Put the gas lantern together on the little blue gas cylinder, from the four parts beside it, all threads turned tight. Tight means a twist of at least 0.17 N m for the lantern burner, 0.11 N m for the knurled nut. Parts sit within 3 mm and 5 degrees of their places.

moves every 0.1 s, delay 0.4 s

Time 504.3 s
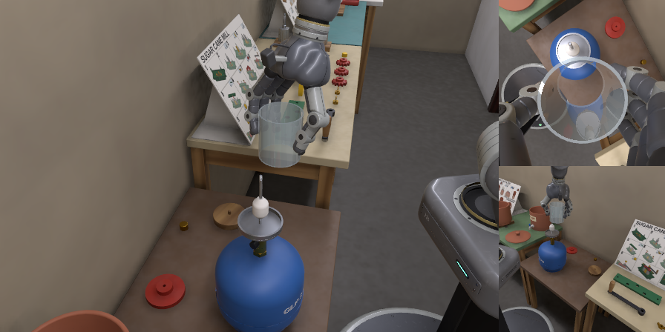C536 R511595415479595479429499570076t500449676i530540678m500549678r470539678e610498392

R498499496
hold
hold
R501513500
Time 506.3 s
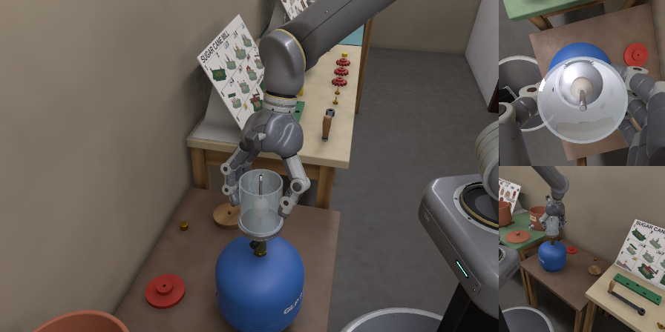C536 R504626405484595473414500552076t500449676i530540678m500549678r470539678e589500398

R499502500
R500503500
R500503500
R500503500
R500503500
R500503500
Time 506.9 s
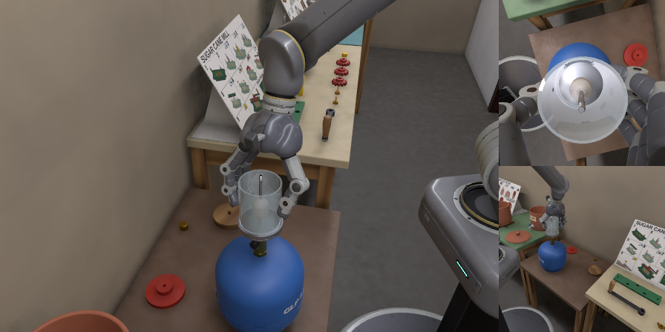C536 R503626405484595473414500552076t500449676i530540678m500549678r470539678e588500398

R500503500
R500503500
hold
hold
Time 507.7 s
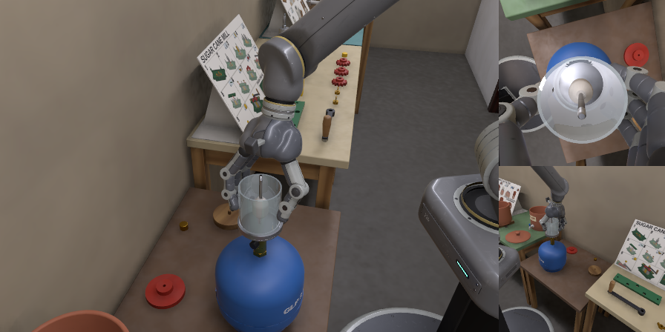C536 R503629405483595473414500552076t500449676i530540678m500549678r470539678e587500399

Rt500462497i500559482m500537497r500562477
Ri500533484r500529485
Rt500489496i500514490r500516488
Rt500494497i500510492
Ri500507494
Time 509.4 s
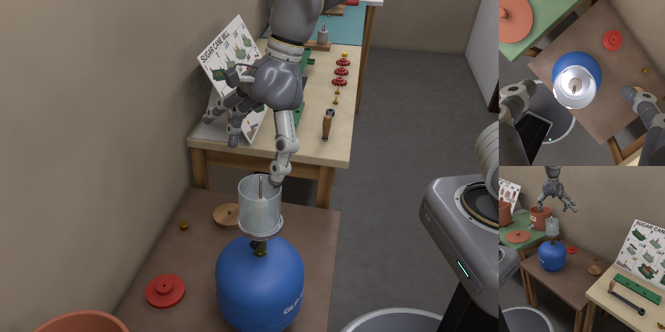C536 R495602406472595486454500589109t500429676i530624657m500561678r470624657e603498394

R459538504500519502500t500509500m500488486e454514506
R462541503500519502500t500510500m500490485
R466543504501520502500t500510500m500496493
R469547502501520502500t500509497m500498495
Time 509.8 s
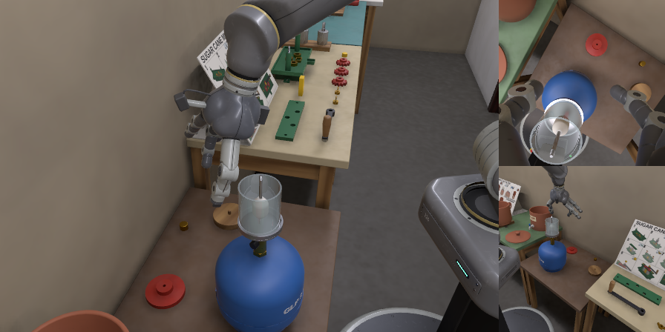C536 R476617408469595494482500598083t500438676i530624657m500545675r470624657e582502397

R474550502501520502500t500512490
R479552502501520502500t500512486
R483553501501520502500t500510487
R488555501501520502500t500507498i500498502m500495498r500498502
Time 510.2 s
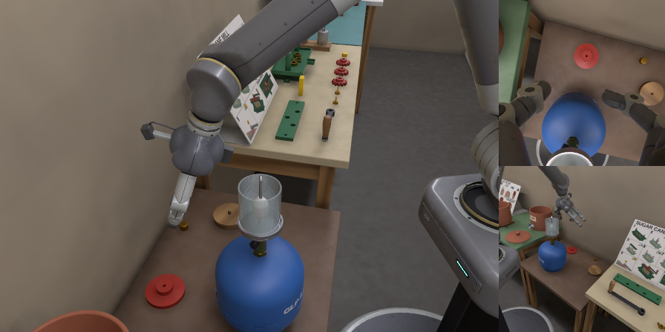C536 R460635409468595504512500599063t500449676i530624657m500535662r470624657e561511395

R492556501502519502500t500497503i500501500m500501500r500501500
R493556500502518502500t500499499m500501501
R494555500501518501500t500501496i500499500m500499500r500499500
R495552501501517501500t500505498i500496503m500491497r500496503
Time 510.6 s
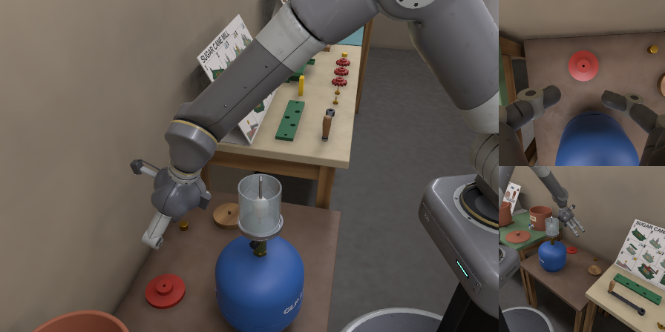C536 R452658410469594514542501591047t500463662i530624657m500533659r470624657e543524385

R496545501502515501500t500500497i500501499m500501500r500502498
R497534500502511501500i500503497r500503497
R498522500501507501500i500503497r500506494e491521491
Rt500499499i500505496r500503497
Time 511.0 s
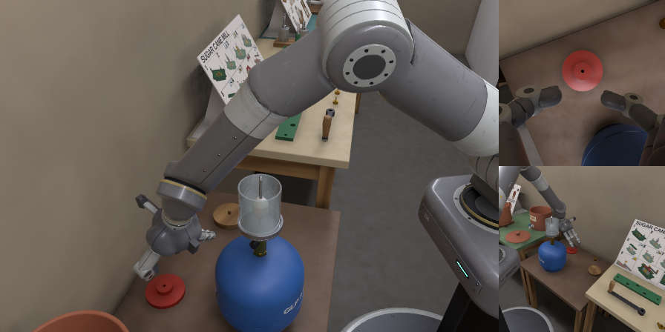C536 R449682410473594523565500576044t500464661i530620661m500531659r470620661e530543372

R501502501i500503497r500503497
Rr500503497
Ri500505496r500503497
R498506502
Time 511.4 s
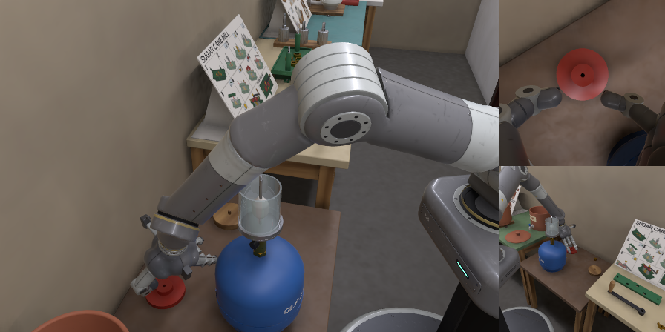C536 R448692410476593527574500567048t500463658i530618663m500534660r470619662e525553367

R496516505
R495523508i500505496
R495525508r500506495
R495522506i500502498
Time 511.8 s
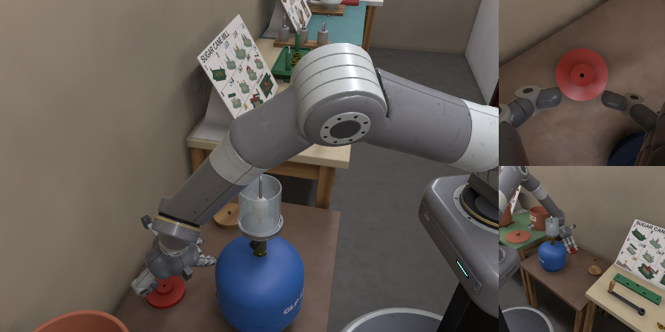C536 R448693411475593527574500568048t500463658i530620661m500534660r470616665e525554368

R496518505
R497512504r500505496
R497509503r500505496
R498507502r500505496
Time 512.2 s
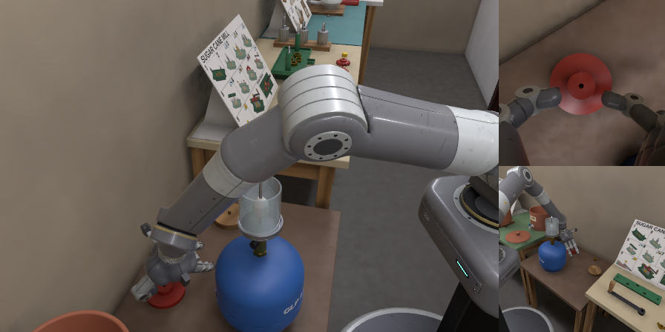C536 R446703414476593527574500568048t500463658i530625657m500534660r470617663e520563370

Rr500504496
hold
hold
Rt500508500m500492500
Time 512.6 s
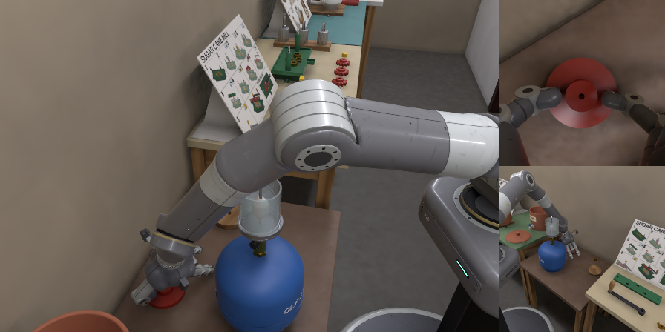C536 R444708415475593527574500568048t500463658i530625657m500534660r470622660e519567371

Rt500511500m500488500
Rm500489500
Rt500499500m500500501
Rt500502499i500497502m500496498r500497502
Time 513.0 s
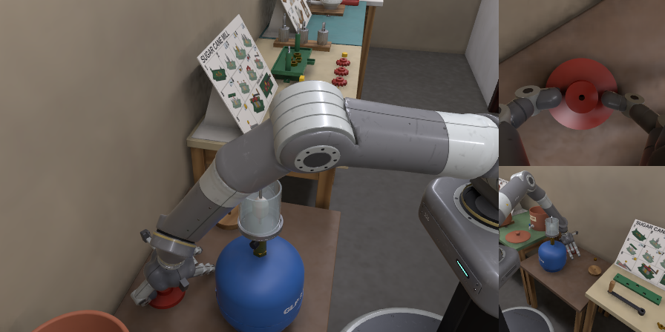C536 R444708415475593527574500568045t500464658i530625657m500533660r470624657e519567372

Rt500505498i500493506m500491496r500493506
Rt500507497i500493506m500489495r500492506
Ri500492506r500492506
Rt500507498i500492506m500488496r500492506
Ri500492506r500492505
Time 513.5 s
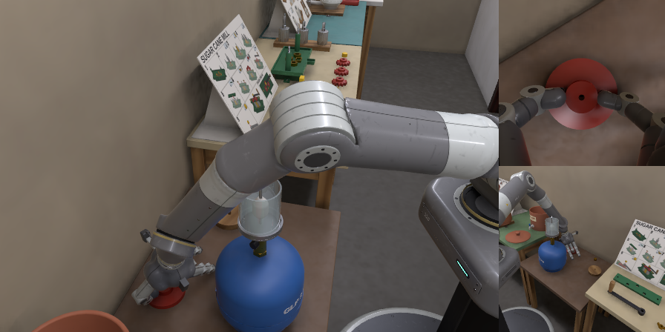C536 R444708415475593527574500568037t500468658i530623658m500529660r470622658e519567371

Ri500492505r500492505
Ri500492505r500492505
Ri500492505r500492505
R499494500499498501500i500492505r500492505
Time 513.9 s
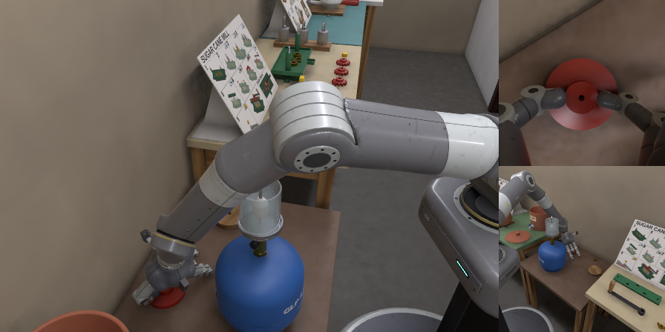C536 R445708415476593527574500568035t500469657i530613666m500528659r470616663e519567371

R500481500499495501500
R500466501500491501500r500493504
R501454500500488500500r500494504
R500447501500486500500
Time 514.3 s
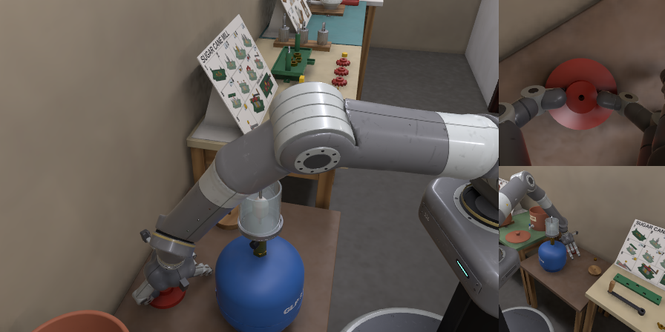C536 R445708415476593527573499568035t500469658i530604672m500528660r470613665e519566372

R500445501499485500500r500495503
R502445501499485500500r500494503
R504444501500485499500r500494503e528458526
R506445501500485499500r500495503
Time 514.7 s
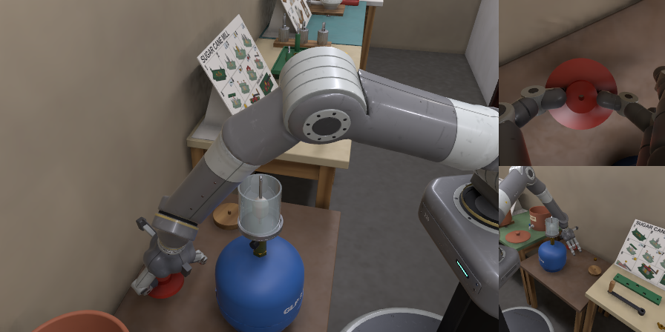C536 R444691415471593523562500578035t500469658i530599675m500528660r470604671e525549378

R508445502499485499500
R512446502499485499500
R515446502500484500500
R518447502500484500500
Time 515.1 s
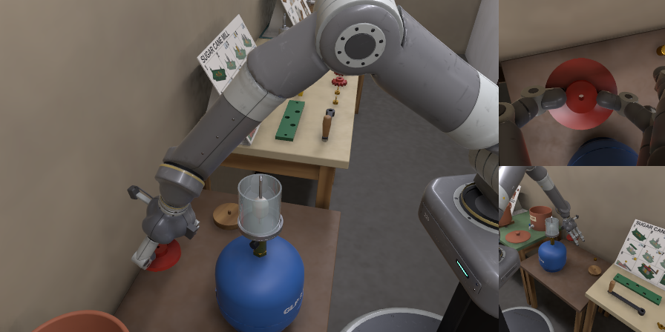C536 R446667415466593516542500591035t500469658i530599675m500528660r470597675e537530389

R521448502499484499500
R524450503499485499500
R526451503499485499500
R529453502499484499500
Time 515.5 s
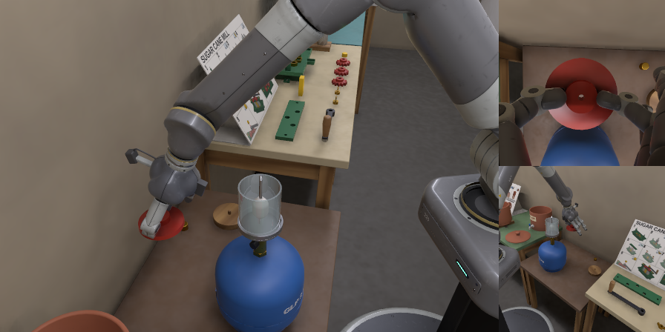C536 R451643416463593508520499598035t500469658i530599675m500528660r470595676e554515398

R531454503499484499500
R535458503499484499500
R540464503500483498500
R545473503500482498500
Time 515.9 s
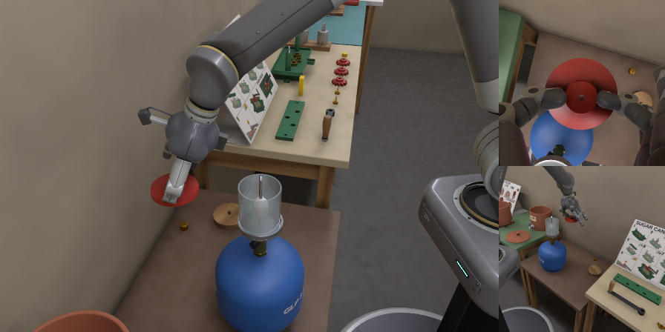C536 R462621417462593499496499600035t500469658i530599675m500528660r470595676e574505402

R549483504499482499500
R548492505499483499500
R543500504499486499500
R535505502499489498500
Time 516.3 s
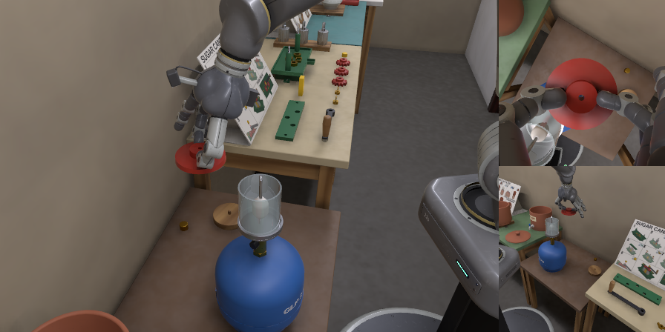C536 R478604418464593491471498596035t500469658i530599675m500528660r470595676e592499399

R527506502499492498500
R517504502499495499500
R507502501
hold
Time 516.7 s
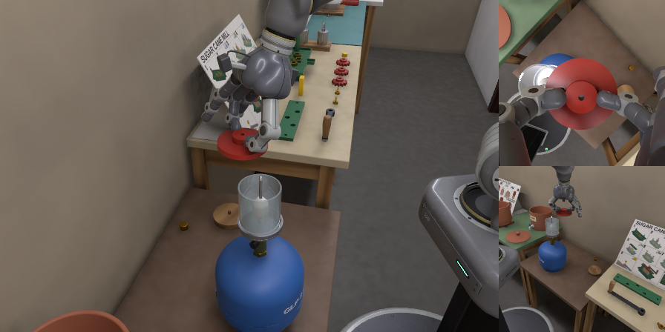C536 R498602420467593482450498586035t500469658i530599675m500528660r470595676e604498394

hold
R499500490500500499500
R498500480
R498499476
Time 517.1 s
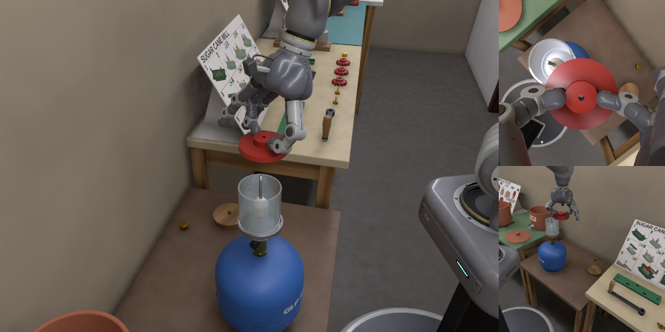C536 R504603421469593480444499583035t500469658i530599675m500528660r470595676e606498393

R498499476
R498500477
R498501479
R498504484
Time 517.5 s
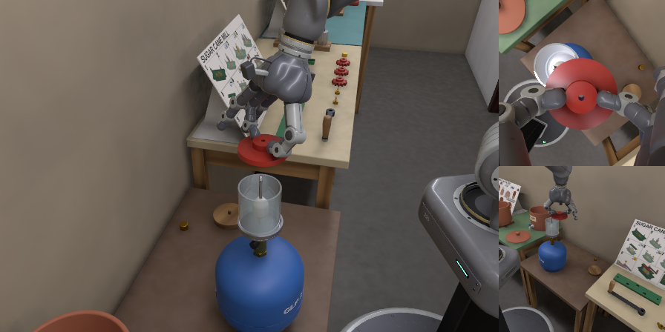C536 R504603415470593480444500583035t500469658i530599675m500528660r470595676e607497392

R499508490
R500510495
R500510498
R500506500
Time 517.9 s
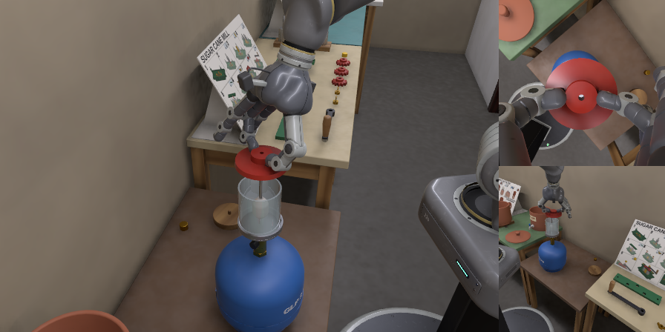C536 R503604405470593480444500583035t500469658i530599675m500528660r470595676e609497391

hold
hold
hold
R500500500
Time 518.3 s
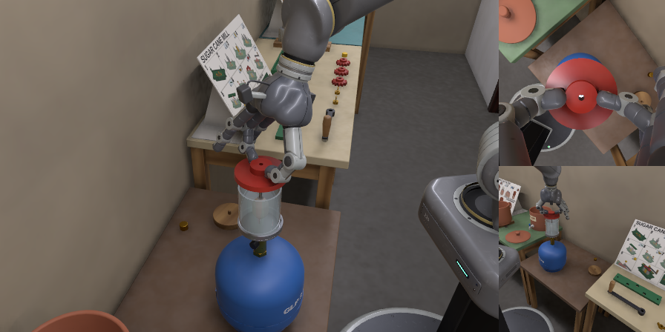C536 R503608403470593480444500583035t500469658i530599675m500528660r470595676e607497391

R500501500
R500502500
R500503500
R500503500
R500503500
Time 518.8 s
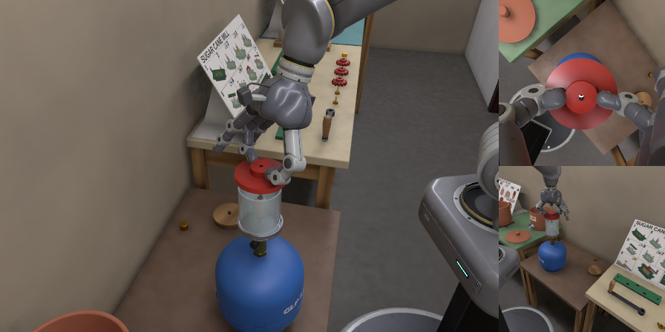C536 R503608403470593480444500583035t500469658i530599675m500528660r470595676e607497391

R500500500
R500498500
hold
hold
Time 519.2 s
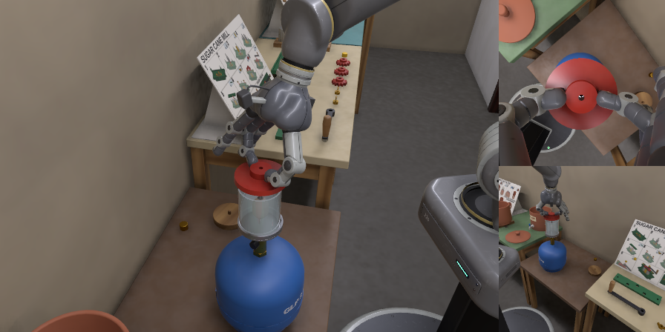C536 R503609404470593480444500583035t500469658i530599675m500528660r470595676e606497392

hold
hold
hold
hold
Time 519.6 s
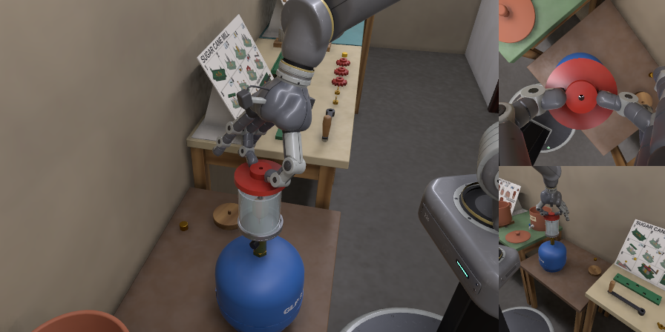C536 R503609403470593480444500583035t500469658i530599675m500528660r470595676e607497392

R500501500
R500502500
R500502500
R500502500
R501502500
R500502500
R500501500
R500501500
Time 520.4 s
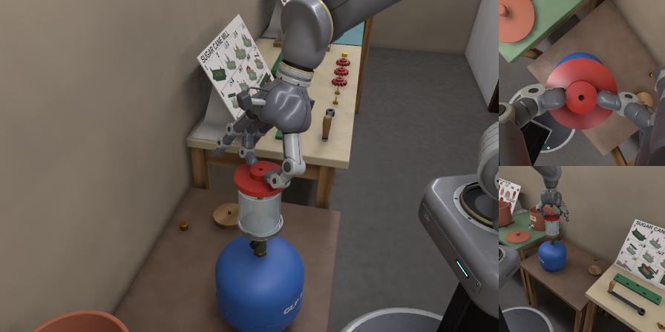C536 R503610403470593480444500583035t500469658i530599675m500528660r470595676e606498392

R500502500
hold
R500502500
hold
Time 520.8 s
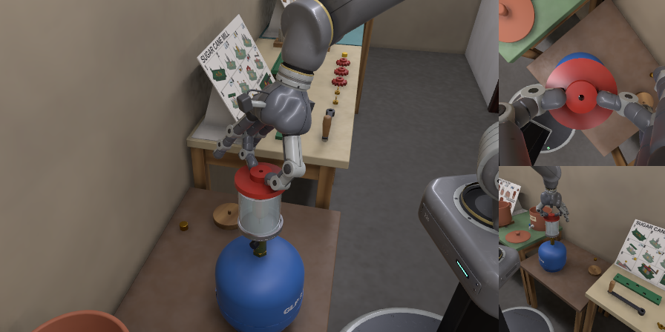C536 R503611403470593480444500583035t500469658i530599675m500528660r470595676e606498392

R500502500
R500502500
R500502500
hold
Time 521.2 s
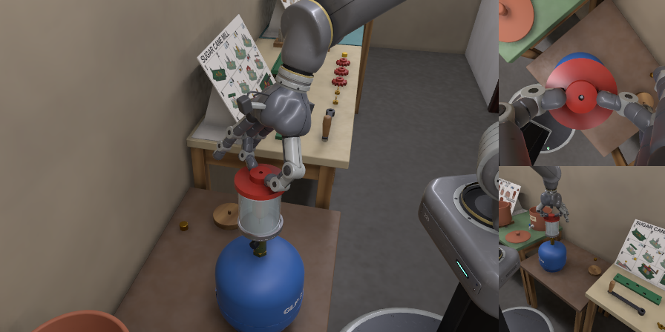C536 R503612403470593480444500583035t500469658i530599675m500528660r470595676e605498392

R500502500
hold
R500502500
R501502500
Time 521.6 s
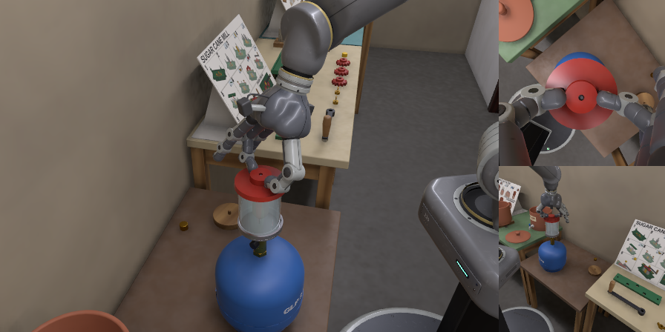C536 R503613403470593480444500583035t500469658i530599675m500528660r470595676e605498392

R501502500
R500501500
R500502500
R500502500
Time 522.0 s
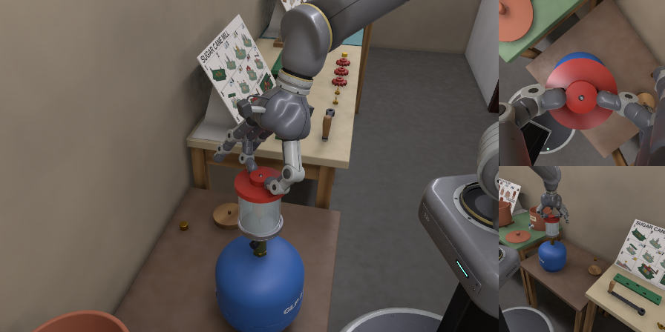C536 R503614403470593480444500583035t500469658i530599675m500528660r470595676e604498393

R500502500
hold
R500501500
R500502500
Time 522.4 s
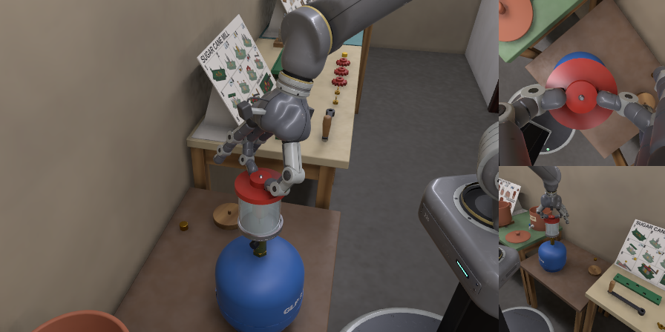C536 R503614403470593480444500583035t500469658i530599675m500528660r470595676e604498393

R500502500
R500502500
hold
R500502500
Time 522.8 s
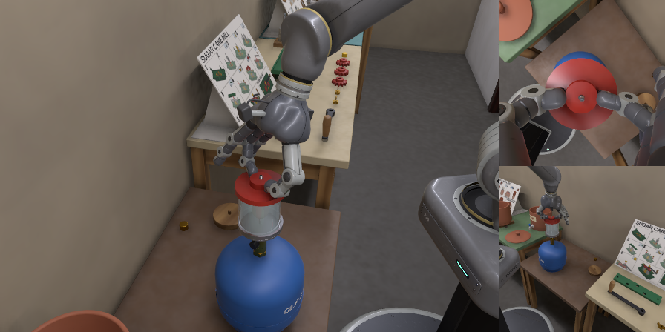C536 R503615403470593480444500583035t500469658i530599675m500528660r470595676e603498393

hold
hold
R500501500
R500500500
R501499501
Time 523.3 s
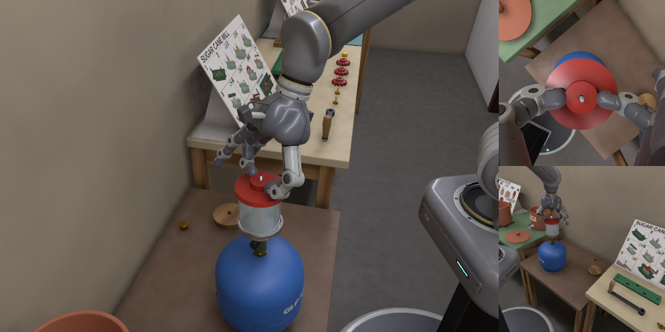C536 R503616403470593480444500583035t500469658i530599675m500528660r470595676e603498393

R500499500
R500499499
R500498498
R500499499
R500501499
R500502499
R500502500
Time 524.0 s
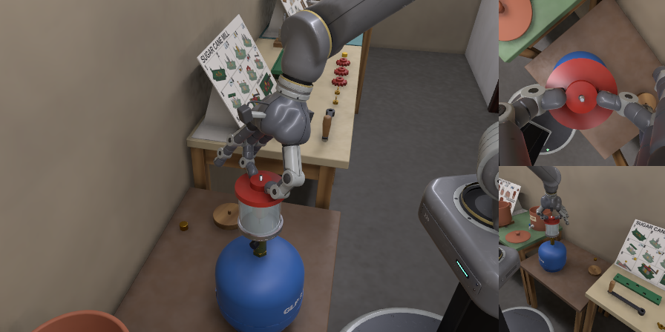C536 R503616403470593480444500583035t500469658i530599675m500528660r470595676e603498393

R500502500
R500503500
hold
R500502500
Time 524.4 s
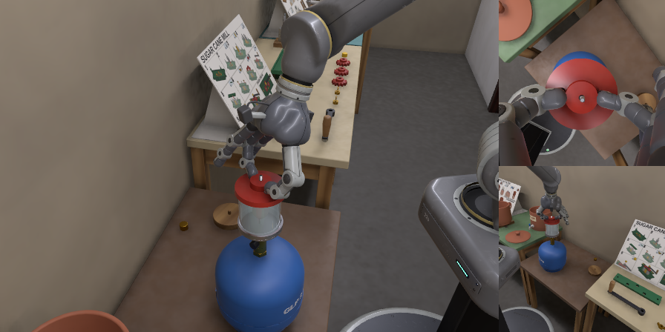C536 R503616403470593480444500583035t500469657i530599675m500528660r470595676e603498393

R499501500
R498500500
R499500500
R500499501
R499499500
R499500500
R499502500
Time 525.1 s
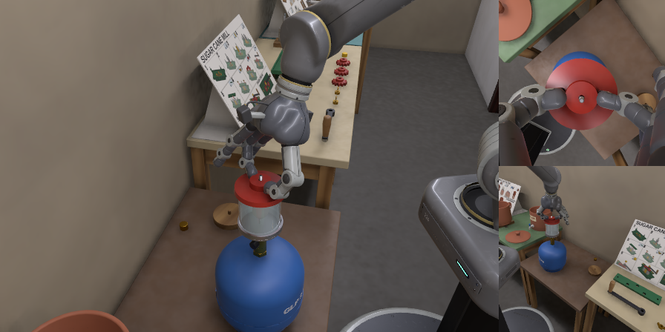C536 R503616403470593480444500583035t500469658i530599675m500528660r470595676e603498393

R500502500
R500503500
R500502501
R501501501
R502500501
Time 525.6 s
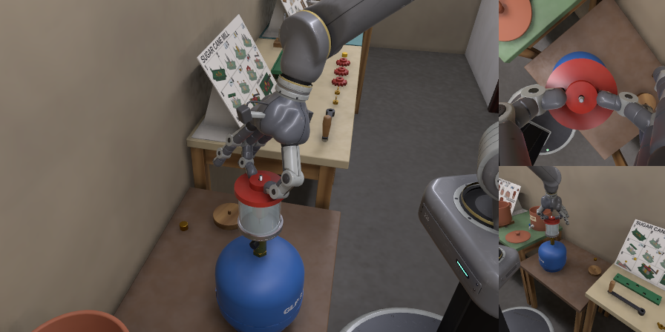C536 R503616403470593480444500583035t500469657i530599675m500528660r470595676e603498393

hold
R501499500
R501499499
R501500499
R501502500
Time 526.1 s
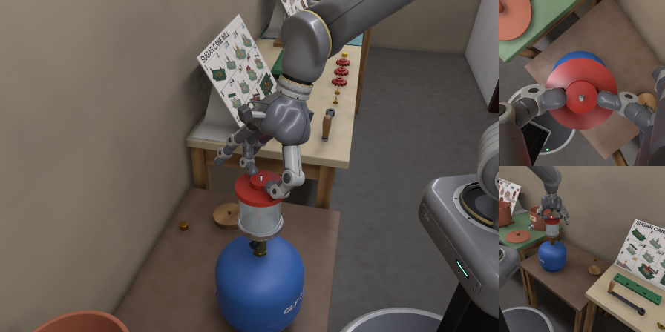C536 R503616404470593480444500583035t500469658i530599675m500528660r470595676e603498393

R501502500
R501502500
R500502500
hold
hold
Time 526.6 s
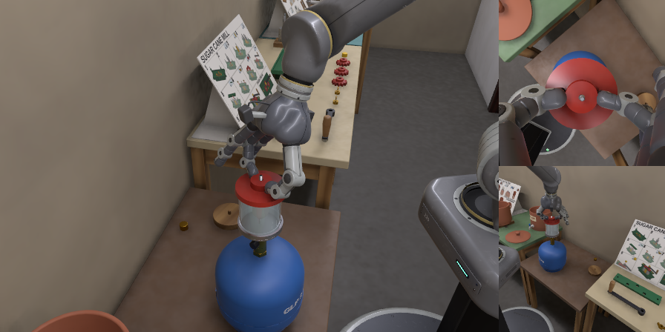C536 R503616404470593480444500583035t500469658i530599675m500528660r470595676e603498393

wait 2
R501500499
R501500498
hold
R500498498
R500499498
R500500499
R500501499
R500502500
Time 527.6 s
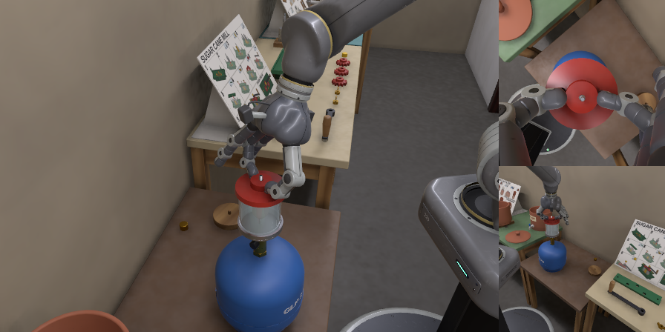C536 R503616403470593480444500583035t500470658i530599675m500528660r470595676e604498393

R500502500
R500502499
R500502498
R499500498
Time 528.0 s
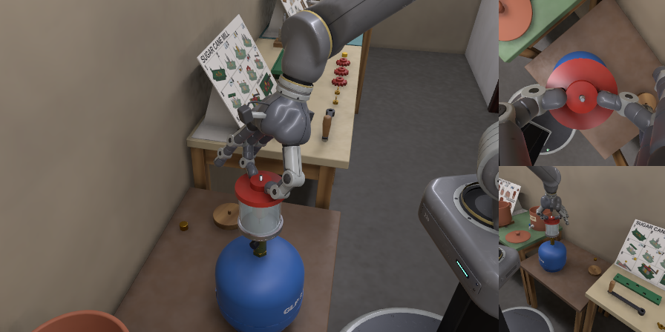C536 R503616403470593480444500583035t500470658i530599675m500528660r470595676e603498393

hold
R500501498
R500501499
R500502500
hold
R500503499
R499502499
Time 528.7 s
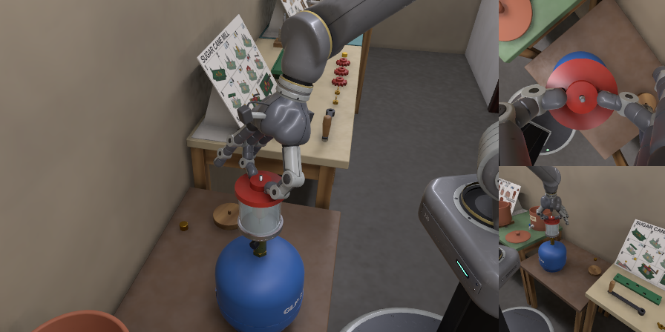C536 R503616403470593480444500583035t500470657i530599675m500528660r470595676e603498393

R498501499
R498500498
R497499499
R499499500
R500500500
R500501500
R500502500
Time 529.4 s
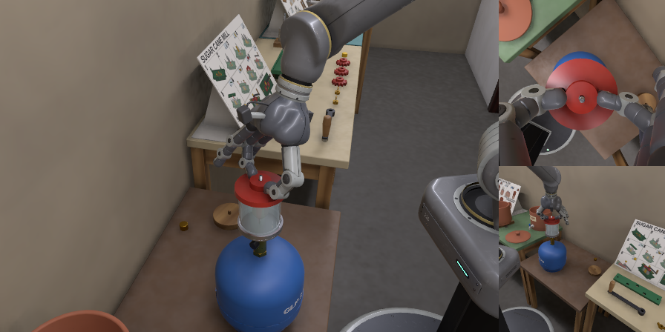C536 R503616403470593480444500583035t500470658i530599675m500528660r470595676e603498393

hold
R499502500
R498502500
R498500501
R500500501
R500501500
R500502500
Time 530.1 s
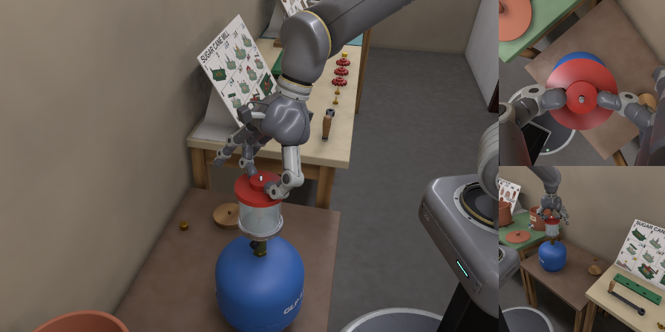C536 R503616403470593480444500583035t500469657i530599675m500528660r470595676e603498394

hold
R500503500
hold
R500501502
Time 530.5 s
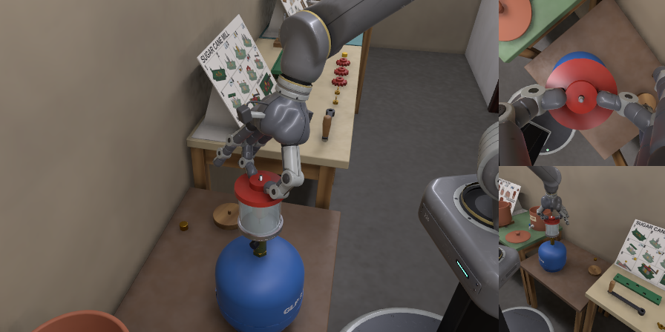C536 R503616403470593480444500583035t500469657i530599675m500528659r470595676e603498393

hold
R500500502
R501499502
hold
R501499502
R501498501
hold
R500500500
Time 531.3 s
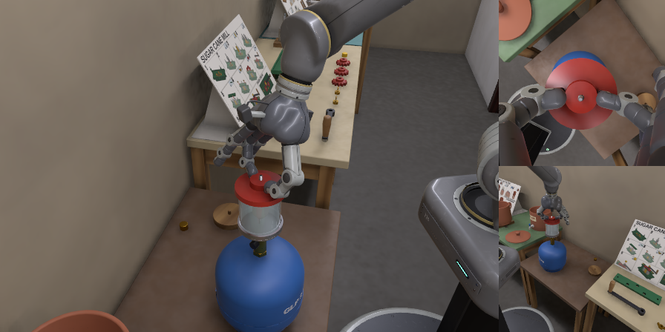C536 R503616404470593480444500583035t500469658i530599675m500527660r470595676e603498393

R500502500
hold
R500502500
R501502501
